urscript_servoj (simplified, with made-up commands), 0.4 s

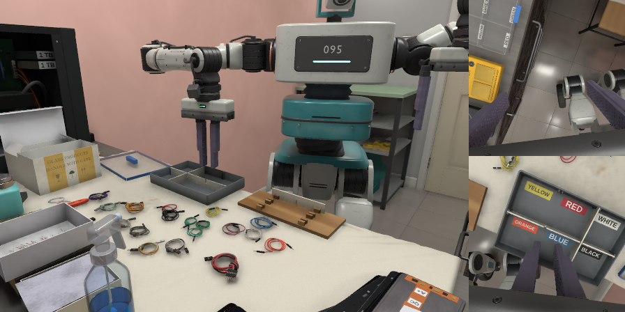R joints 84 72 -86 126 88 -90 65, 357 -297 62, 0 0 -100, -18 -98 0, 22. L joints -20 123 35 132 121 -78 54, 315 265 182, 0 0 -100, 0 -100 0, 128. Torso joints 268. Camera 1098 -43 331, -92 -23 -31, -24 97 0
right: servoj([1.4690, 1.2512, -1.4988, 2.2024, 1.5280, -1.5691, 1.1352])
right: rq_move(212)
left: servoj([-0.3527, 2.1516, 0.6137, 2.2963, 2.1044, -1.3547, 0.9452])
left: rq_move(0)
set_torso([0.268])

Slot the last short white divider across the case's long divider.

right: servoj([1.4636, 1.0637, -1.4915, 2.1541, 1.5167, -1.5890, 0.9763])
